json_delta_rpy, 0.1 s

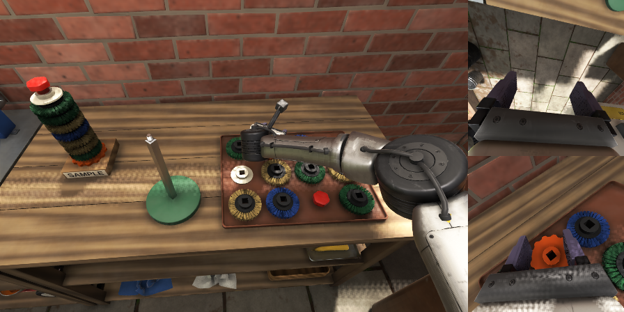R 754 -161 72, 74 -45 -50, -52 -85 0, 56. L 330 400 346, 0 0 -100, 0 -100 0, 94. Camera 237 -5 582, 64 -4 -77, -6 -100 0

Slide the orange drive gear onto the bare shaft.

{"right": {"position": {"x": -0.6, "y": 0.2, "z": -2.8}}}
